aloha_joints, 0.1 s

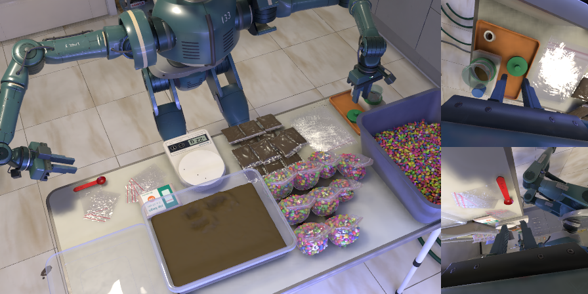R joints 7 100 -38 69 157 -96 54, 298 -521 108, 2 80 -59, -100 3 0, 27. L joints 89 85 -89 107 -90 90 -152, 385 439 94, 1 0 -100, 10 -100 0, 31. Torso joints 208. Base. Camera 1314 -442 1233, -61 24 -76, 39 92 -2
[1.551, 1.477, -1.553, 1.874, -1.579, 1.564, -2.647, 0.28, 0.127, 1.747, -0.661, 1.212, 2.747, -1.670, 0.944, 0.24, 0.208, 0.000, 0.000, 0.000]

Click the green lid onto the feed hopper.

[1.498, 1.448, -1.580, 1.858, -1.609, 1.500, -2.633, 0.28, 0.127, 1.747, -0.662, 1.211, 2.748, -1.669, 0.943, 0.24, 0.208, 0.000, 0.000, 0.000]
